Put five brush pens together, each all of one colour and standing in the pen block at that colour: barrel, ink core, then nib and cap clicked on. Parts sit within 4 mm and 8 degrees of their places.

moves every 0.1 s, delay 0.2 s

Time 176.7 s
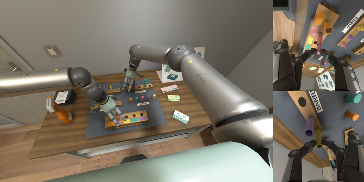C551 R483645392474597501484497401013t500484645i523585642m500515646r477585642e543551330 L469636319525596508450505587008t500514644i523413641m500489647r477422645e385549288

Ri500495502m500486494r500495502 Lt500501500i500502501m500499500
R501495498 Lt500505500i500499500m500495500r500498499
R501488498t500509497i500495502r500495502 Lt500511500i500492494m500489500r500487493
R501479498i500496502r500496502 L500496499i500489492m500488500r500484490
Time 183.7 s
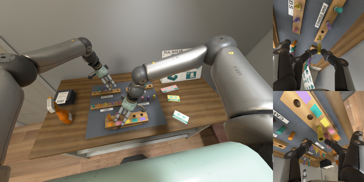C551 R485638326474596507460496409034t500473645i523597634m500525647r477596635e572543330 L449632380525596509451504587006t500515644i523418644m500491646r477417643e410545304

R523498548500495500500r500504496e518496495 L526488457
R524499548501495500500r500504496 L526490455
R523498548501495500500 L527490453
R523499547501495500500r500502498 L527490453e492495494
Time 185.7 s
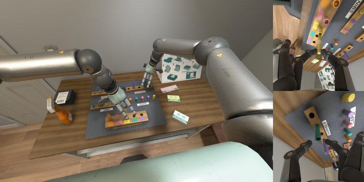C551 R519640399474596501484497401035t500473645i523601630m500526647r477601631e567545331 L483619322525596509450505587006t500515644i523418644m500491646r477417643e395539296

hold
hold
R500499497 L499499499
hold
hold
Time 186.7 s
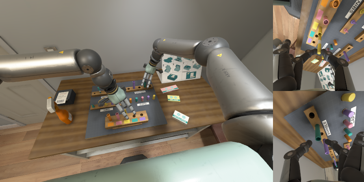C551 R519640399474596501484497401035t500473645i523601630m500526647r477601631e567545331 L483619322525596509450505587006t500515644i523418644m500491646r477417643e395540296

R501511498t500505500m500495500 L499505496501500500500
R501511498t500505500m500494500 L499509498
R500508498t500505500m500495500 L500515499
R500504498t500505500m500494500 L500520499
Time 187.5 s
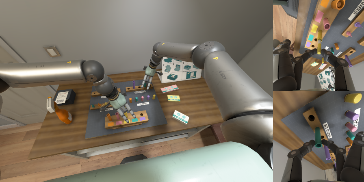C551 R519645399474596501484497401015t500482645i523601631m500515647r477600632e566548331 L483631322525596510450504587006t500515644i523418644m500491646r477417643e395544296

Rt500510496i500495504m500482492r500496503
Rt500510496i500493506m500483493r500494504 L500499499
R500498498t500511496i500493506m500483493r500495503 L500501499t500492497i500501500m500510496r500496497
R500491498i500494505r500498502 L500508499t500497499m500504499r500498499
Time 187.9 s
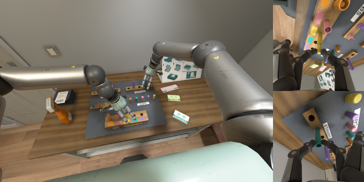C551 R519645399474596501484497401013t500483645i523596634m500514646r477593637e567548331 L483634321525596510450504587006t500515644i523418644m500491646r477417643e396548297

R500482498 L500515499t500501500i500499500m500499500r500499500
R499471497i500497502r500501499 L499515499i500499500
R498465493 L499510498t500501500m500500499
R495466483i500498501r500498501 L500505498t500501500m500500499
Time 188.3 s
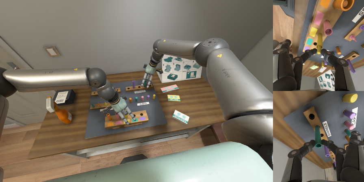C551 R519638399474596501484497401013t500483645i523590639m500514647r477589640e568544330 L483639321525596510450504587009t500516645i523418644m500489647r477416643e396551297

R492474472i500498501r500496502 Lt500504500i500497498m500496500r500497498
R489486461i500497502r500496503 L500500499t500508500i500491494m500490500r500492495
R485494453i500496502r500496502 L500499499t500512500i500486491m500487500r500487491
R483498449 L500493499t500508500i500487491m500492500r500487491
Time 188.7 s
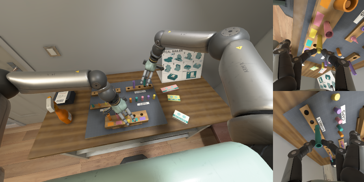C551 R517628391474596501484497401013t500483645i523588641m500514647r477586641e575537329 L483641321525596510450504587013t500518645i523417643m500487646r477415642e396552297

R482499447i500498501r500501499e517496494 L498485501t500503500i500489492r500491493
R482500446i500497501r500498501 L490483508t500499500i500492494r500495495
R483500446 L481485516t500498500r500495496
R483501446 L471491526i500498498
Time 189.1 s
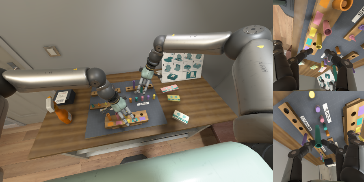C551 R510628369474597501484497401013t500483645i523584642m500514647r477584642e586535325 L482637322525596510450504587031t500526645i523401633m500477646r477401633e395550296

R483501447i500496502 L465498532i500499499
R482501447 L462502535i500498498r500497497
R483501448e491501503 L462503535i500497497e493497493
R485505452e489501504 L463503535r500497497
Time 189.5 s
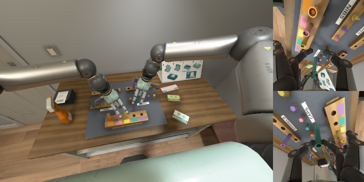C551 R502629344474597501484497401013t500483645i523579645m500514647r477582644e589536324 L467635336525596510450504587029t500525645i523400631m500477646r477399631e388548292

R488509459 L463502535
R492513472 L462502536
R496513487 L463502535i500496497
R499508496 L463503535
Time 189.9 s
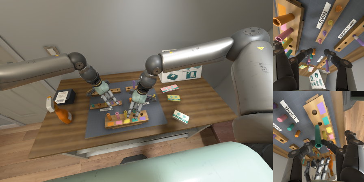C551 R497632328474597501484497401013t500483645i523578645m500514647r477582644e586536326 L453636350525596509451504587029t500524645i523400631m500477646r477400631e387547290

R501502499 L464503535500500500500i500498498
R501499499 L464502535
L464502534
L467506531
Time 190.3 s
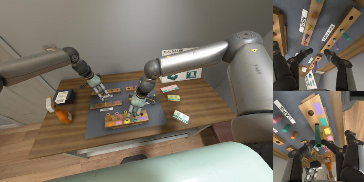C551 R496635326474597501484497401013t500483645i523578645m500514647r477582644e585539326 L435638368526596509451505587029t500524645i523397629m500477646r477400631e392547294

L473510525
L483511516
L491510508
L497506501
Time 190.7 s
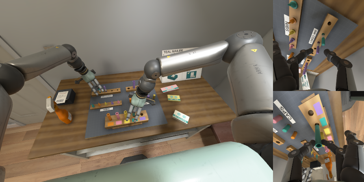C551 R496635326474597501484497401013t500483645i523578645m500514647r477582644e585539326 L423642379526596508451506587029t500524645i523397629m500477646r477399631e402550300

hold
L500499498
hold
hold
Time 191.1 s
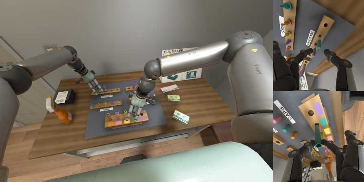C551 R496635326474597501484497401013t500483645i523578645m500514647r477582644e585539326 L422644380525596509451505587029t500524645i523397629m500477646r477399631e403551301

hold
R501500500 L501499498
L502499498
hold
hold
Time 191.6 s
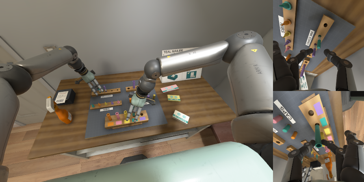C551 R496635326474597501484497401013t500483645i523578645m500514647r477582644e585539326 L422644380525596509451505587029t500524645i523397629m500477646r477399631e403551301

hold
R501501499 L499503497t500497500m500502500r500498498
R502504498 L499508497t500495500m500504500
R501507498 L499510497
R501508499499501500500 L500509497t500495500m500504500
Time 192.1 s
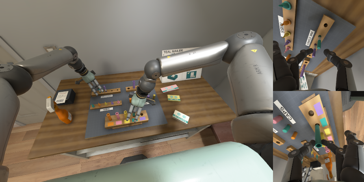C551 R497635326474597501484497401013t500483645i523578645m500514647r477582644e585539326 L422645380525596509451505587027t500523645i523397629m500478646r477400631e403552301

R500506499499507500500 L500506498t500496500m500504500
R500503498500514500500 L500503498t500496500m500504500
R500501497501518500500 Lt500496500m500504500
R500501497500518500500 Lt500496500m500504500
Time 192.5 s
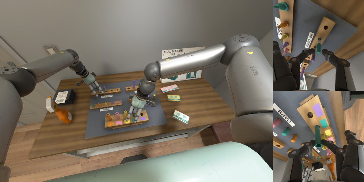C551 R497639326474597503474496404013t500483645i523578645m500514647r477582644e584542327 L422649380525596509451505587016t500518645i523397629m500483646r477400632e404554301

R500501498500511500500 Lt500496500m500504500
R501500499500504500500 Lt500496500m500504500
Lt500498500m500501500
Lt500497499i500501501m500505498r500498498
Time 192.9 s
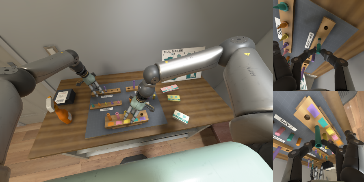C551 R497639326475597508458496409013t500483645i523578645m500514647r477582644e584543327 L422649380525596509450505587009t500514645i523397629m500487647r477400632e404554301

R500501499t500508497m500488495 Lt500494497i500506505m500511495r500501501
R500507499t500503499m500496499 Lt500490496m500516493r500504503
R500513499t500499500m500501500e498506501 L501498498t500491496i500506505r500506505
R500513499 L501492498t500490496i500506505r500507505e504496503
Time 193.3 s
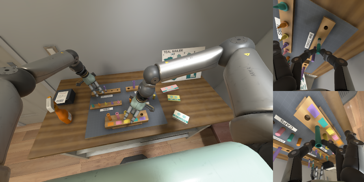C551 R497641326475597507458496409014t500483645i523578645m500515647r477582644e584544327 L422649380525596509451505587007t500513644i523401632m500488646r477402634e403554301

R500509499t500499500 L501483498i500506505r500507505e502488501
Rt500499500m500500499 L501471498i500507505
R501503498t500497500m500502500 L503466495i500506504r500505503
Rt500492500i500508496m500508500r500507496 L509463493
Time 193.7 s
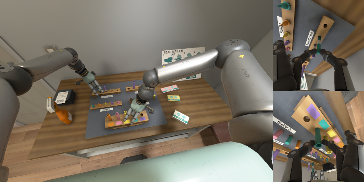C551 R497646326475597507458496409017t500482645i523578645m500516647r477582644e582546328 L422643380525596509451505587006t500513644i523408638m500489646r477410639e402550300

R501498499t500490500i500514492m500510500r500512492 L515469487i500504502r500504502
R501491499t500493500i500519488m500508500r500516489 L524476481499500500500i500504502r500504502
R500484500i500513491m500504500r500512491 L531482475i500504502r500504502
R500479505500499500500t500499500i500511492r500510493 L537488471i500505502r500504502
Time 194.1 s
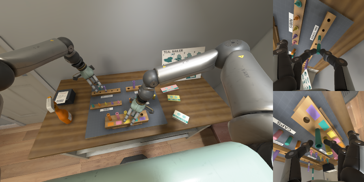C551 R497645326475597507458496409031t500474645i523587640m500524647r477589639e582546328 L427630376525596509450505587006t500513644i523413641m500489646r477414642e398543298

R500478513500497500500i500507495r500506495 L541491469
R500483528501496500500 L543492468i500505502r500504502
R500490541501495500500 L542493468
R499496548500494500500i500502498r500501499 L542493469
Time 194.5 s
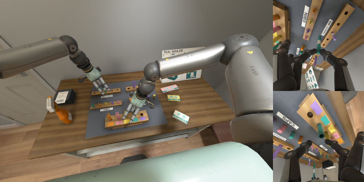C551 R497636330475596507460496408036t500472645i523602630m500526647r477601630e584541327 L443625365524597509450504587006t500513644i523419643m500489646r477418644e392541294

R498498552500494500500 L542493469e507496504
R499499552500494500500 L542493469499500500500
R499499552501494500500e480498505 L543492467
R499499551501494500500e473498506 L543491467
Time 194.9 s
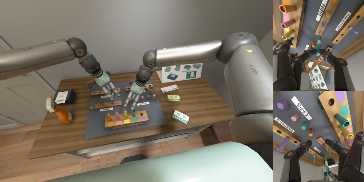C551 R496635354474597504469496405036t500472645i523601631m500526647r477602629e581540328 L463622350524597509450505587006t500513644i523421644m500489646r477421645e392539293

R499499552501495500500e470500506 L542492468
R499499551501495500500 L541492469
R499500551501494500500 L541492469
R499504546501495499500 L538493471e522493511
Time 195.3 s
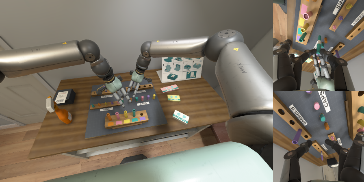C551 R495634377474597502478496403036t500472645i523601631m500526647r477602629e569539330 L481619336524597509450505587006t500513644i523421644m500489646r477421645e398538298

R500508538501496499500 L532496475e523486509
R500509524 L523500482e517488506
R500510512501499500500 L514503488e511497504
R501507503501500500500 L507502493e506504503
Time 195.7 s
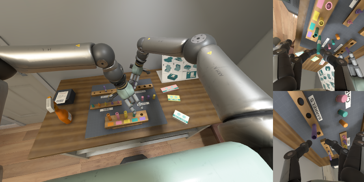C551 R494637393474597500485496401036t500472645i523601631m500526647r477602629e553544331 L495617326524597509450505587006t500513644i523421644m500489646r477421645e408534301

Le501503501
hold
R500499498
hold
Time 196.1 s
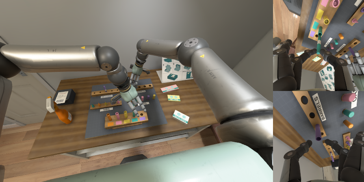C551 R495639395474597501485497401036t500472645i523601631m500526647r477602629e551545331 L497618325525597509450505587006t500513644i523421644m500489646r477421645e409534302

hold
L499500499
R500499497
L499499499
hold
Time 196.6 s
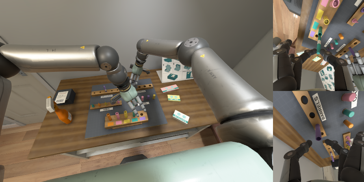C551 R494639395474597501485497401036t500472645i523601631m500526647r477602629e551545331 L496618325525597509450505587006t500513644i523421644m500489646r477421645e409534302

L500499499
hold
R501502498t500504500i500502498m500496500 L500500498
R502507498t500506500m500495500 L499502497
R502511498m500495500 L499504497
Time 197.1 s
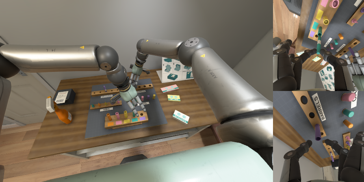C551 R494639395474597501485497401034t500473645i523601631m500525647r477602629e552545331 L496618325525597509450505587006t500513644i523421644m500489646r477421645e408534302

R501512498t500505500m500495500 L499506498
R500510498t500505500m500495500 L500511499
R501506498t500505500m500495500 L500517499
R501502498t500505500m500495500 L500525499
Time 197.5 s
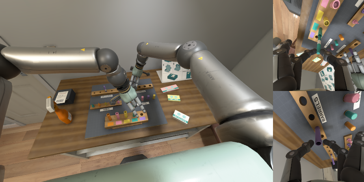C551 R495644395474597501485497401022t500479645i523600631m500519647r477602629e551549331 L496621324525597508450505587006t500513644i523421644m500489646r477421645e408536302

Rt500505500m500495500 L500533499
R500499498t500501500m500499500 L500529499501500500500
Rt500504498i500502498m500493497r500499501 L499513499
Rt500508496i500499501m500487494r500495504
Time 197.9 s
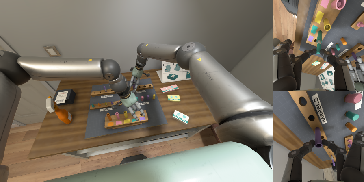C551 R495645395474597501485497401016t500483645i523600631m500516647r477602629e551549331 L496634324525597509450505587006t500513644i523421644m500489646r477421645e409544303

Rt500511496i500495504m500483493r500494505 L500498498
Rt500510496i500493505r500494505
Rt500510496i500493505r500494505
Ri500493505r500493505 L500501499t500492497i500501501m500510496r500501500
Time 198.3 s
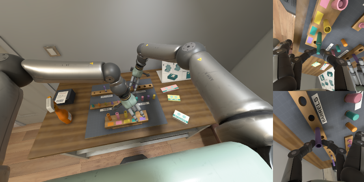C551 R495645395474597501485497401013t500484645i523595635m500515646r477597634e551549331 L496634324525596509450505587006t500513644i523421644m500489646r477421645e409545303

Ri500493504r500493504 L500508499t500497499i500501500m500504499
Ri500493504r500493504 L500515499t500501500i500500499m500499500r500499500
Ri500494503r500493504 L500515499i500499500r500499500
Ri500494503r500493504 L500511499t500501500i500499500
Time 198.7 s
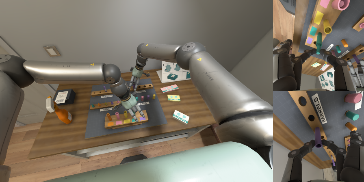C551 R495645395474597501485497401013t500484645i523588640m500515646r477589639e551549331 L496636324525596509450505587007t500513645i523422645m500488646r477422645e409546303

Ri500494503r500493504 L500506498t500501500m500500499
R500498498i500494503r500494503 Lt500503500m500497500
R501492498r500495503 Lt500508500i500492496m500492500r500492496
R501484498 L500499499t500512500i500486492m500489501r500487492
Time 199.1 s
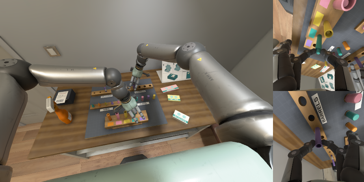C551 R495645395474597501485497401013t500484645i523581644m500515646r477582643e551549331 L496641324525596509450505587010t500515645i523421645m500487646r477421645e409549304

R501474497 L500492500t500509500i500484490r500484489
R500467494 L498485501t500504500i500487491m500497501r500485490e499488499
R502467487 L491482507i500490492r500489492
R505474478 L482484515i500493494m500501500r500493495
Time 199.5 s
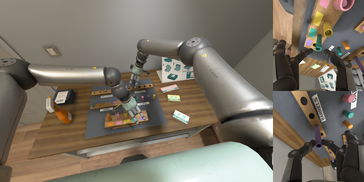C551 R495635394474597501485497401013t500484645i523578645m500515646r477578645e554543331 L496638325525596509450505587030t500524645i523405635m500476647r477405635e409547303

R507483468 L472491525i500495496r500497497
R509491459 L465498532
R510497453e538493494 L462502535r500499499
R511499450 L461502535r500498498
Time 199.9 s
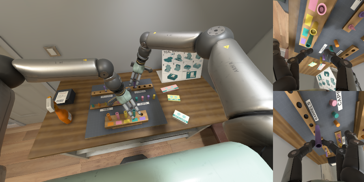C551 R497628384474597501484497401013t500484645i523578645m500515646r477578645e564537330 L487634333525596509450505587029t500525645i523398629m500477647r477399631e404544301

R511499449 L462502534
R511500449 L462503534r500496496
R510500448 L461503535r500497497
R510501449e525499491 L461502535r500497498
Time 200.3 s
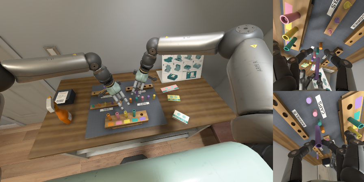C551 R503628360474597502484497401013t500484645i523578645m500515646r477578646e585535326 L468636351525596509450505587029t500525645i523397629m500477647r477401632e397544297

R511501450499500501500e523499490 L461502535
R511501450 L462502535r500496496e510499506
R510506455 L463502535r500498498e516499509
R507510463 L463503535
